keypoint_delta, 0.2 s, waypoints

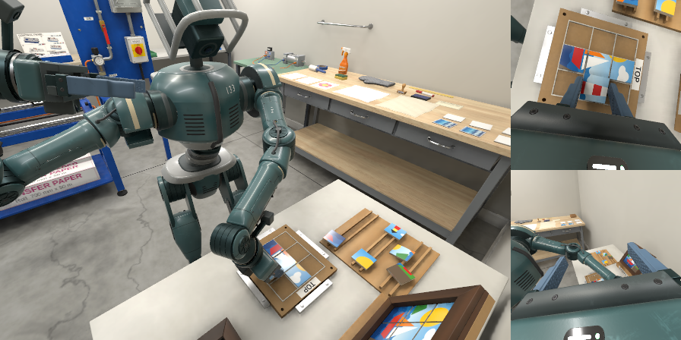R -188 115 388, 96 17 24, 28 -23 -93, 110. L 45 558 384, 43 84 33, 61 0 -79, 47. Base. Camera 603, 1 57 82, 100 -1 0

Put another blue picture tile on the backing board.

R500501500 L499502501498500500505500494 B500500500
